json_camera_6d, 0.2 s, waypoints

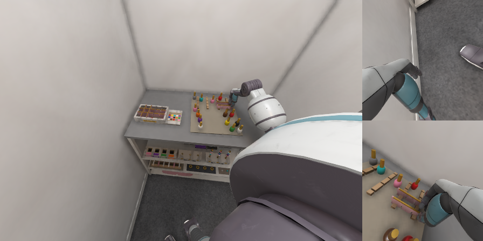R 395 -134 941, 1 66 75, 9 -75 65, 12, tips 21 42 153, 29 74 154, 6 75 154. L -334 1014 798, 4 96 28, 37 25 -90, 119, tips 22 14 152, 30 -130 154, 6 -130 154. Base. Head -32 49. Camera 1541, 0 -66 -75
{"right": {"position": [0.395, -0.134, 0.941], "rotation": [-0.996, -0.064, 0.063, 0.090, -0.750, 0.655], "gripper": 0.012, "thumb": [0.021, 0.042, 0.153], "index": [0.029, 0.074, 0.154], "middle": [0.006, 0.075, 0.154]}, "left": {"position": [-0.334, 1.014, 0.798], "rotation": [0.929, -0.138, 0.343, 0.368, 0.246, -0.897], "gripper": 0.119, "thumb": [0.022, 0.014, 0.152], "index": [0.030, -0.130, 0.154], "middle": [0.006, -0.130, 0.154]}, "base": [0.000, 0.000, 0.000], "head": [-0.550, 0.849]}

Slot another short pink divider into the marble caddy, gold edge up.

{"right": {"position": [0.395, -0.124, 0.952], "rotation": [-0.996, -0.064, 0.063, 0.089, -0.751, 0.655], "gripper": 0.012, "thumb": [0.021, 0.041, 0.154], "index": [0.029, 0.074, 0.154], "middle": [0.006, 0.075, 0.154]}, "left": {"position": [-0.334, 1.014, 0.798], "rotation": [0.929, -0.138, 0.343, 0.368, 0.246, -0.897], "gripper": 0.119, "thumb": [0.022, 0.014, 0.152], "index": [0.030, -0.130, 0.154], "middle": [0.006, -0.130, 0.154]}, "base": [0.000, 0.000, 0.000], "head": [-0.549, 0.848]}
